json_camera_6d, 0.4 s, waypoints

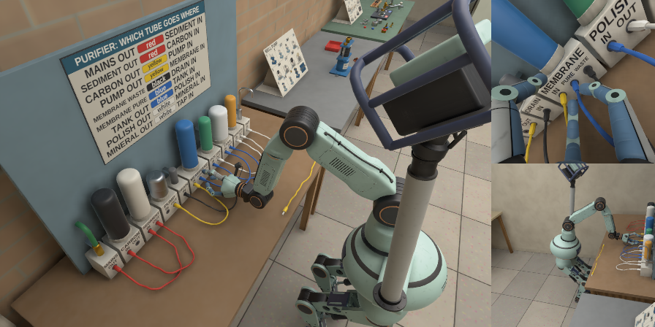R -149 68 1263, -83 -21 52, 28 65 71, 45, tips 0 -52 147, 17 10 146, -17 10 146. Base. Camera 1766, 0 -73 -68
{"arm": {"position": [-0.149, 0.068, 1.263], "rotation": [0.489, -0.731, 0.476, 0.281, 0.649, 0.707], "gripper": 0.045, "thumb": [0.000, -0.052, 0.147], "index": [0.017, 0.010, 0.146], "middle": [-0.017, 0.010, 0.146]}, "base": [0.000, 0.000, 0.000]}

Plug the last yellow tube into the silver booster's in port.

{"arm": {"position": [-0.123, 0.047, 1.222], "rotation": [0.343, -0.896, 0.281, 0.450, 0.419, 0.788], "gripper": 0.047, "thumb": [0.000, -0.053, 0.147], "index": [0.018, 0.010, 0.147], "middle": [-0.017, 0.010, 0.147]}, "base": [0.000, 0.000, 0.000]}
